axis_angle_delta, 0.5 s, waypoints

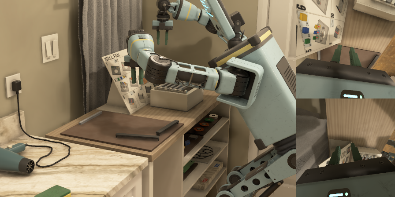R 611 -265 266, 1 0 -100, -96 -29 -1, 32. L 551 200 159, -1 -2 -100, -100 6 1, 26. Base. Camera -333 2147 706, 38 -88 -28, -92 -39 0

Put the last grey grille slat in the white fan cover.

right position: 0.0 0.0 0.0
left position: 11.8 15.4 -3.3; rotation: 0.49 -0.19 0.85 1.1
base: 0.0 0.0 0.0
